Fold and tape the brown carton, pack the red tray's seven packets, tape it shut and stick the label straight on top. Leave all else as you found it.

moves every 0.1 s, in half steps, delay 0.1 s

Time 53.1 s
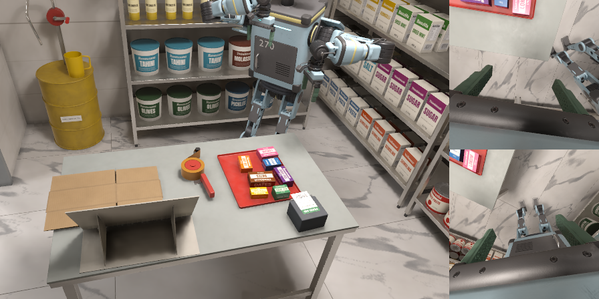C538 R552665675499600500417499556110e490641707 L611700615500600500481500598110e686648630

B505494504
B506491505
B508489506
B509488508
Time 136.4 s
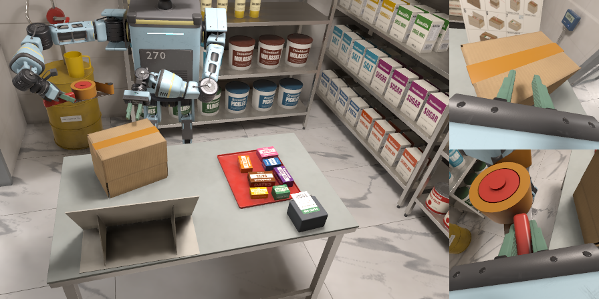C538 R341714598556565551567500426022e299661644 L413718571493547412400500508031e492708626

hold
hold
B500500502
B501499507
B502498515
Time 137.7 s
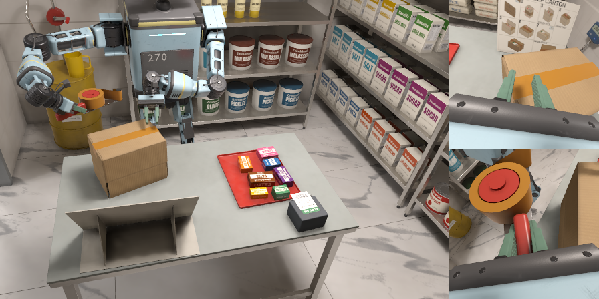C538 R364714572542565564584499446022e315661602 L441718564515547413402500483031e505708638

R502498500 B509492574
B510492578
B511492581
B511492582
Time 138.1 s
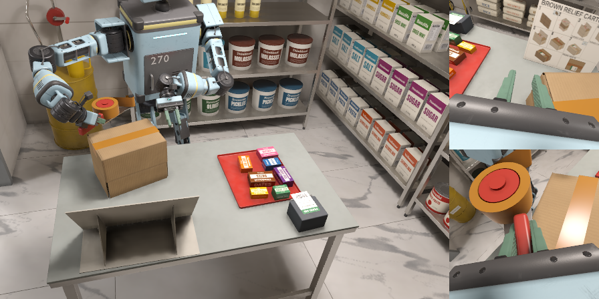C538 R391714554526564572594500466022e337661571 L467717564535547419408500461031e513708651

B511492582
B511492582
B510492581
B510492579
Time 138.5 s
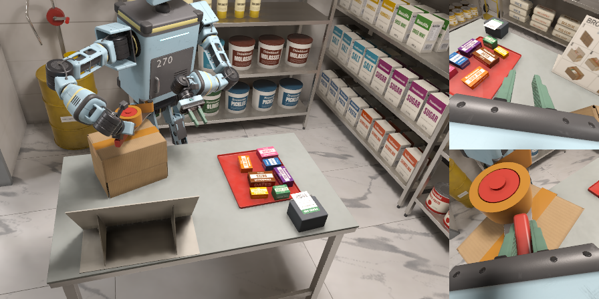C538 R424714541507564576600500491022e367661545 L495718570554547430421500439031e518708666

B510492576
B509492572
B508493568
B508493562
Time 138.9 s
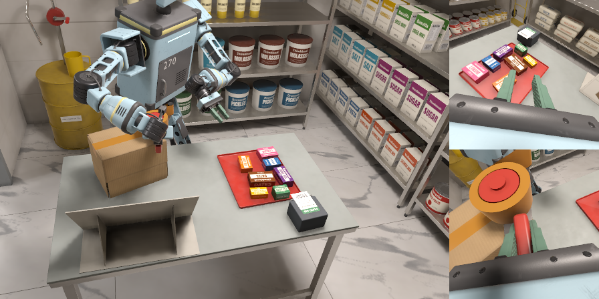C538 R456714538490564576599500513022e398661529 L519718582568547444436500423031e519708680

B507494556
B506495549
B506496542
B505496535
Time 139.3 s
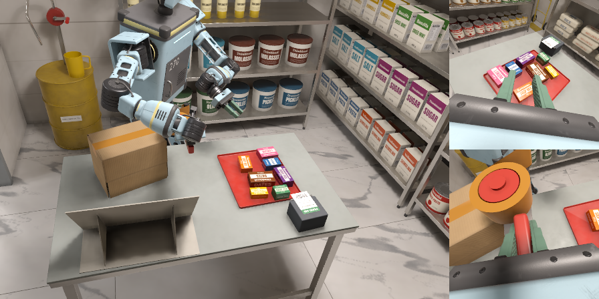C538 R478714540477564573596500529022e422661522 L533718593576547456450500413031e518708689

B503497527
B502498518
B501499509
hold
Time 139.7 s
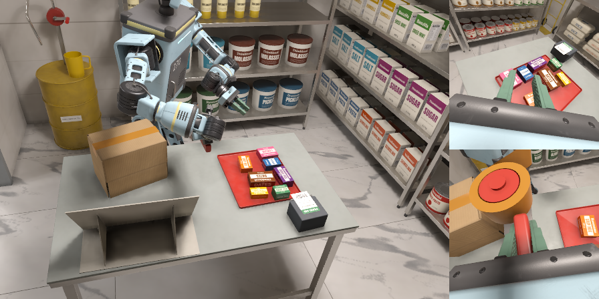C538 R488714542472564571593500536022e431661520 L539718599580547461456500410031e517708693

hold
hold
hold
hold
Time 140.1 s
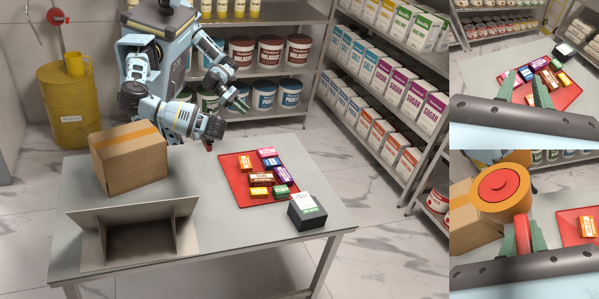C538 R488714542472564571593500536022e431661520 L539718599580547462456500410031e517708693

R509550504
R517604505502498500500
R517624505
R513618505502498502500
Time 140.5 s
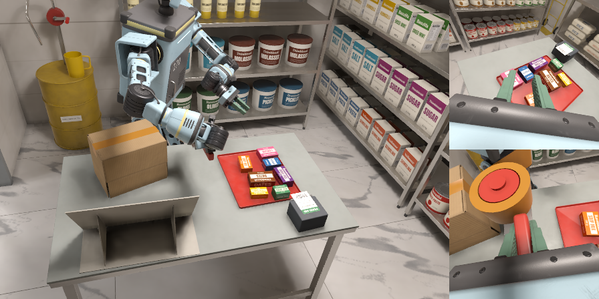C538 R491732543472564571593500537022e438666521 L539718599580547462457500410031e517708693

R507612505
R504608503e549542519
R502606500
R500604500
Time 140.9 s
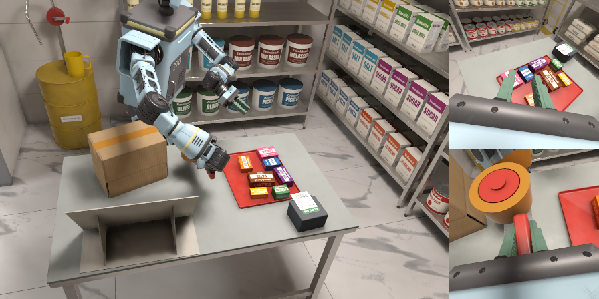C538 R492756543471564571593500538022e449677525 L539718599580547462457500410031e517708693

R498596502
R500582502
R500560500
R500538502
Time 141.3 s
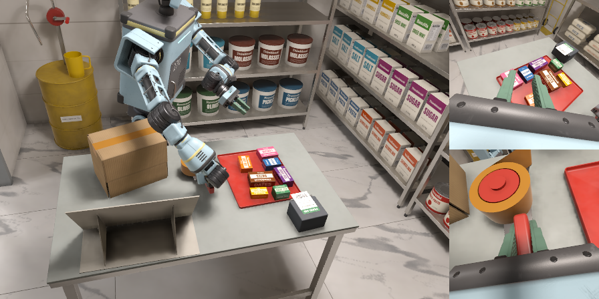C538 R492775543471564571592500538022e456689531 L539718599580547462457500410031e517708693

R500518502
R498506502500500500528
hold
R500498500
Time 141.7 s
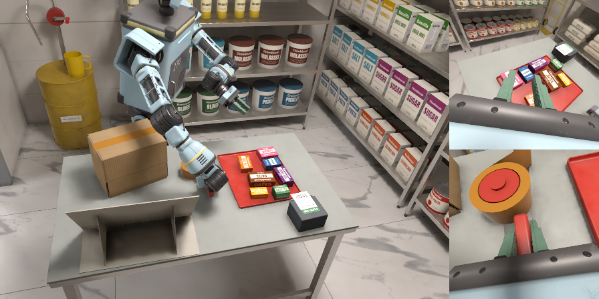C538 R492777543471565571593500538037e457691532 L539717599580547462456500410031e517707693

hold
hold
hold
hold
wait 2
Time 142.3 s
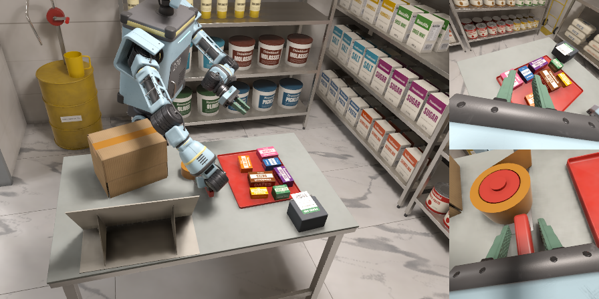C538 R492777543471564571593500538050e457691533 L539718599580547462457500410031e517708693

hold
hold
hold
R500498500
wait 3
R503456494 L492514500508516520506
R504412489500500498503 L482526501519534542513
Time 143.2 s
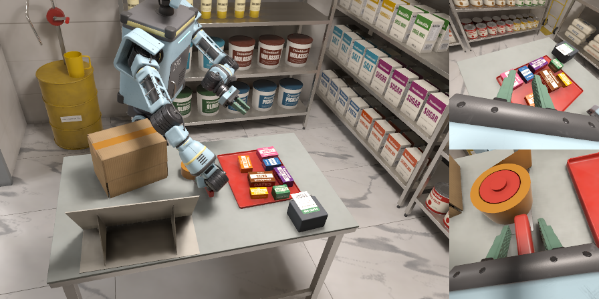C538 R492776543471564571592500538050e456688531 L539718599578548461455500411031e517708694

R499402486505496487500 L477526502521544549500
R490422488511492476505 L475528503520548544522e521486528
R482440486518486461500 L475528503519550538500e521484528
R476450487522482447505 L473526505518554534532e518486524
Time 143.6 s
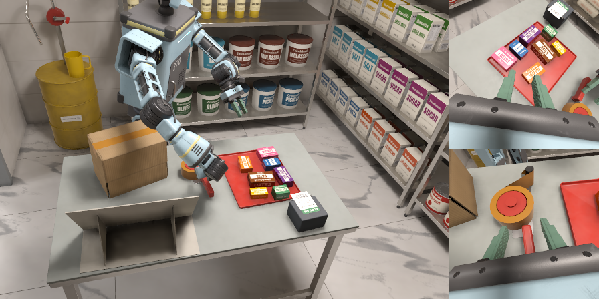C538 R491757541477564573590486541058e444677524 L534724600542576451429494430031e521705700

R472458489523482441500 L473526505513558529500e514490521
R469460490524482439505 L470528507508562522522
R471460491522482439500 L472526507502564513500
R471460491518484438505 L472526507493566507511
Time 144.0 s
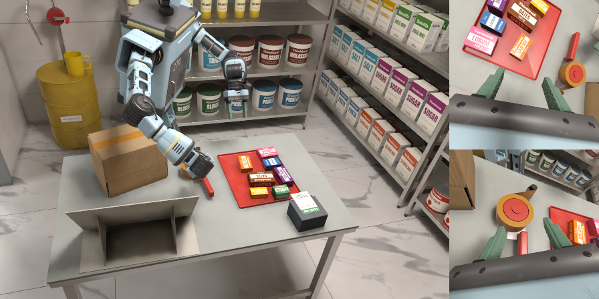C538 R485748538493558581567442546068e429674520 L528730601505585448407484466074e524704705

R470460488516486436500 L475528505481562503500
R470460488514486435506 L475526505469558500508
R470460488510488435500 L477520504459552500500
R472460489507490432505 L477516502451546503500
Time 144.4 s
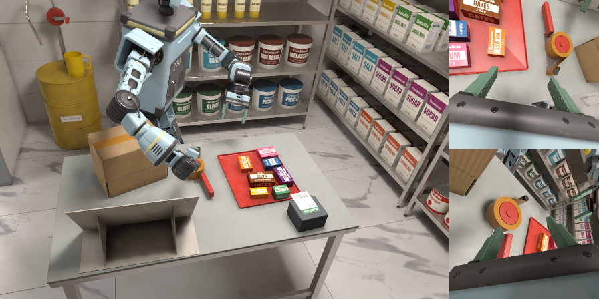C538 R479740536510548587527414544079e416670520 L522736602478575438403482513093e521710712

R470460488505492432500 L478514500446540506500
R470460488502494433505 L477512502444534508500
R470458488500496433500 L479508502441528513500
R470458486496498432504 L479506502438524517503
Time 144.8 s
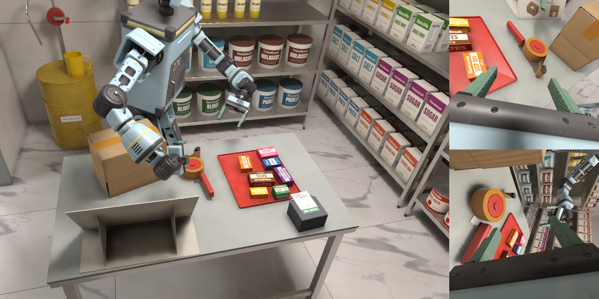C538 R472731534527536589479412542089e405665521 L518738603455545423412489546093e512722716

R470460486494500432500 L481502503437520521500
R470460486493500431500e457488510 L483500503443516522500
R468460486490502433500 L491498502465510514500
R470458486488506433503 L496498499487504504500
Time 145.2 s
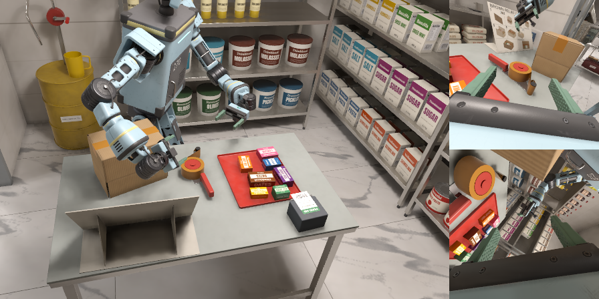C538 R466722531542523588439436546093e396662524 L514739604440502420420499560096e502729709

R468460486486508434500 L500498500
R470458486484510436500 L500502500500500500500
R468458486482512436500
R470462486483510438500
